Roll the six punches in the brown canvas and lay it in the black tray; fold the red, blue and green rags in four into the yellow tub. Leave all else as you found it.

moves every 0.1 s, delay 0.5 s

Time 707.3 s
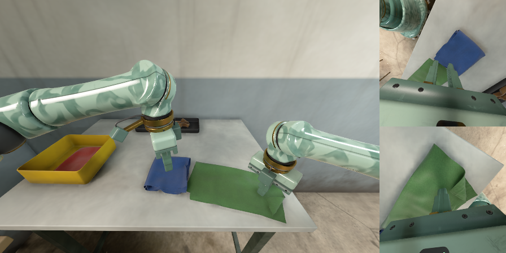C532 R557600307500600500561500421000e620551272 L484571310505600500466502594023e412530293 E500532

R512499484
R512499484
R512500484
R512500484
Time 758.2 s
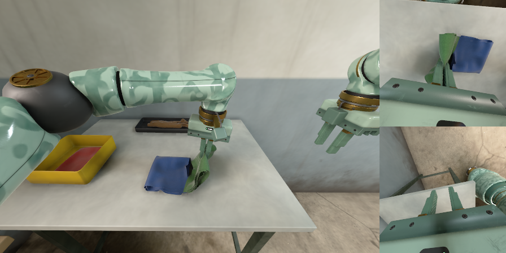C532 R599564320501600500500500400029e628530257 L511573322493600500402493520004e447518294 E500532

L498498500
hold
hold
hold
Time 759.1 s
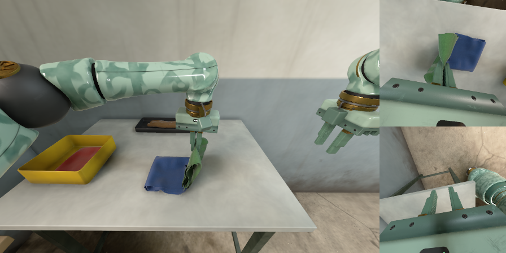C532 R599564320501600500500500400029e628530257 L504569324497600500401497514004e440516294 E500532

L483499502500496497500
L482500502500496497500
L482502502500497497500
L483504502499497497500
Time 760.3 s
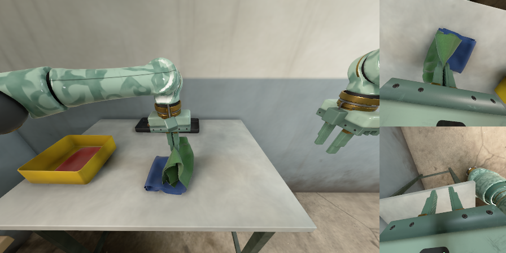C532 R599564320500600500500500400029e628530257 L487571327507600500400507503004e420519293 E500532

L487513501500500497500
L488513501500500497500
L488513501
L488513501500499498500
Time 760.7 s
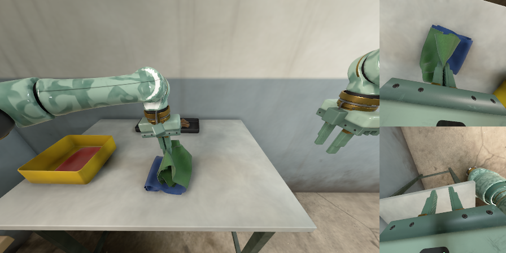C532 R599564320500600500500500400029e628530257 L481576327510599500401510501004e413523292 E500532

L489514500500500497500
L489514500500500497500
L490515500500500498500
L492514500500500498500
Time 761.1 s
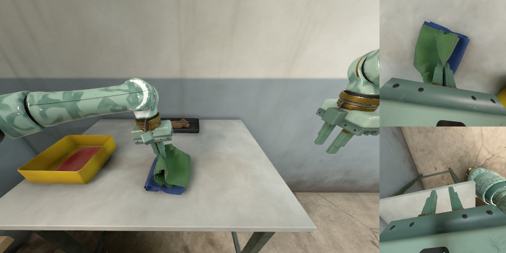C532 R599564320501600500500500400029e628530257 L475582328515599500401515500004e406529290 E500532

L493512499500500498500
L495508499
L496505500500500499500
hold
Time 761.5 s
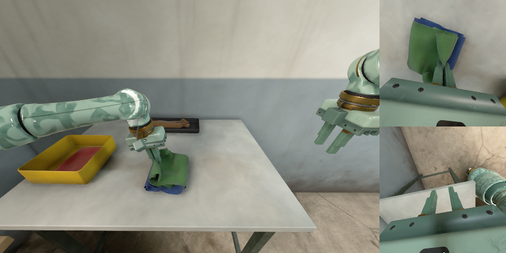C532 R599564320501600500500500400029e628530257 L471588329518598500402518500004e401534289 E500532

hold
hold
hold
L502497499
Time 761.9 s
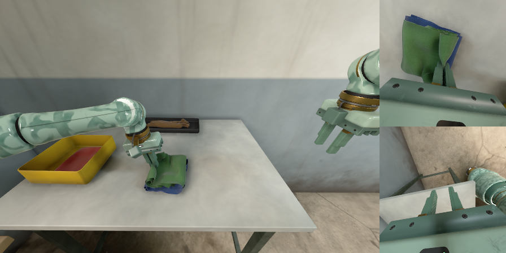C532 R599564320501600500500500400029e628530257 L468593329520598500402520501004e398538287 E500532

L504494499500500501500
L507490499
L509486499500499502500
L511483498500499503500
L513481498500500503500
L514481498500500503500
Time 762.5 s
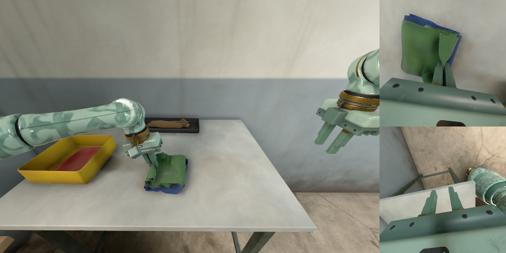C532 R599564320501600500500500400029e628530257 L468593329521598500402521500004e397538287 E500532

L515482498500500503500
L516483498500500503500
L517484498500500503500
L518485498500500502500
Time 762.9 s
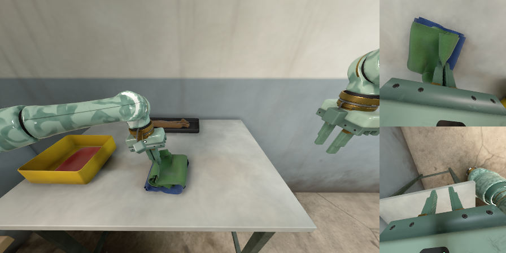C532 R599564320501600500500500400029e628530257 L472587328518598500402518500004e401534289 E500532

L518485498500500502500
L518485498500500503500
L519485498501500503500
L520487498501500502500
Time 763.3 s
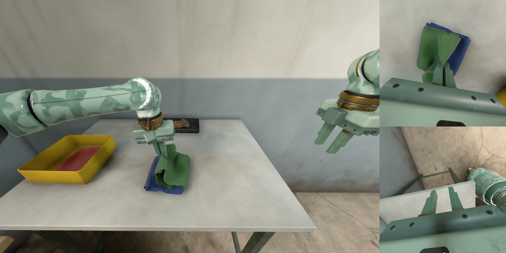C532 R599564320501600500500500400029e628530257 L478580328513599500401513500004e409527291 E500532

L520489498500499502500
L520492498500500502500
L522493498500500502500
L523495498500500502500
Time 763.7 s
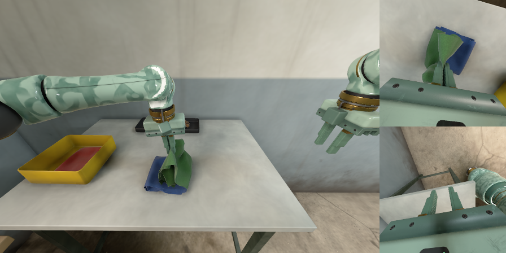C532 R599564320501600500500500400029e628530257 L486574327509600500400509500004e418521293 E500532

L523496498501500502500
L521497498501500502500
L517497498
L512498498500500501500
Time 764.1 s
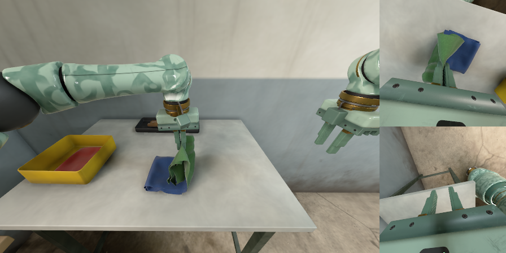C532 R599564320501600500500500400029e628530257 L495569327505600500400505500004e427517294 E500532

L508498499
L504499499
hold
L500499499
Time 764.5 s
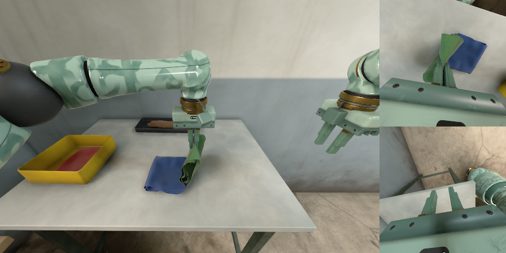C532 R599564320501600500500500400029e628530257 L504568326501600500400501500004e438515294 E500532

hold
hold
hold
hold
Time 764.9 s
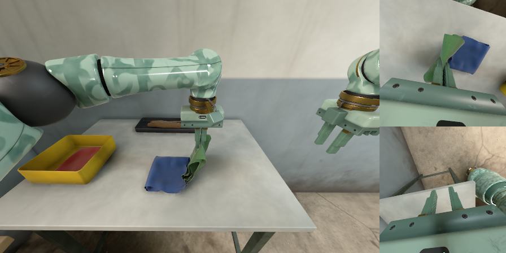C532 R599564320501600500500500400029e628530257 L508567326500600500400500500004e443515294 E500532

L498499500500498500500
L497499500500497500500
L494499500500495500500
L492498500500494500500
L490498500500492500500
L489498500500491501500
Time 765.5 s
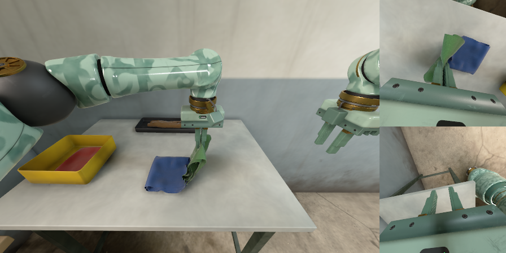C532 R599564320501600500500500400029e628530257 L508567325500600500400500500004e443515294 E500532

L489497500500490501500
L489497500500490500500
L490498499500491500500
L490498499500491500500
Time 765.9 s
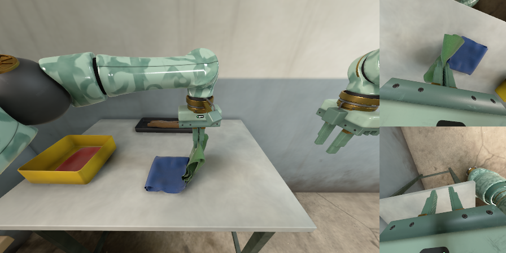C532 R599564320501600500500500400029e628530257 L506567326500600500400500494004e441514293 E500532

L491498499500491500500
L492499499500491500500
L492499499500490500500
L492499498500490500500
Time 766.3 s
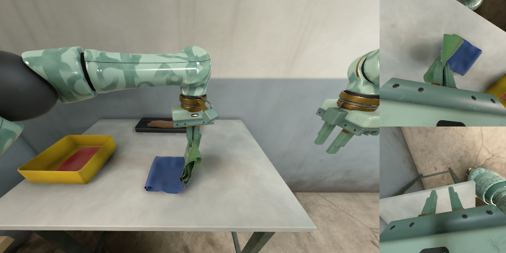C532 R599564320501600500500500400029e628530257 L501566326500600500402500480004e437512292 E500532

L493499498500491500500
L493499498500491500500
L493499498500491500500
L493499498500491500500
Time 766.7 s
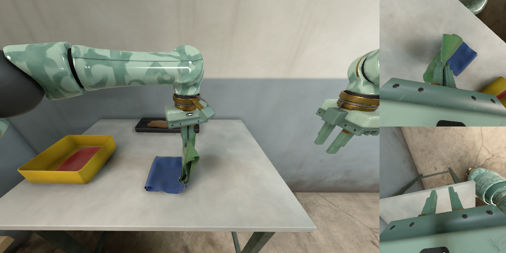C532 R599564320501600500500500400029e628530257 L498566326500600500406500467004e434510291 E500532

L493499499500490500500
L493499498500490500500
L492499498500491500500
L493499498500491500500
